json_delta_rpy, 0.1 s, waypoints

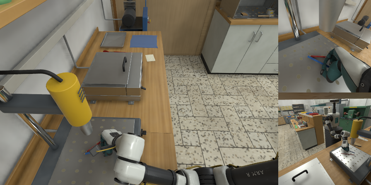R 607 -303 110, 39 16 -91, 41 -91 2, 0, tips 18 37 107, 19 54 108, 6 45 63, -11 43 56, -22 42 51. Camera 432 -49 718, 5 -69 -72, -100 -5 -2

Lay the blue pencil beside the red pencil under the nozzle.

{"arm": {"position": {"x": 10.6, "y": 19.2, "z": -10.3}, "rotation": {"roll": 1.0, "pitch": 0.5, "yaw": 4.0}, "thumb": {"thumb_x": 1.0, "thumb_y": 4.0, "thumb_z": -2.0}, "index": {"index_x": 1.0, "index_y": -3.0, "index_z": -2.0}, "middle": {"middle_x": 0.0, "middle_y": -1.0, "middle_z": 1.0}, "ring": {"ring_x": 0.0, "ring_y": 0.0, "ring_z": 1.0}, "little": {"little_x": 1.0, "little_y": 0.1, "little_z": 0.8}}}
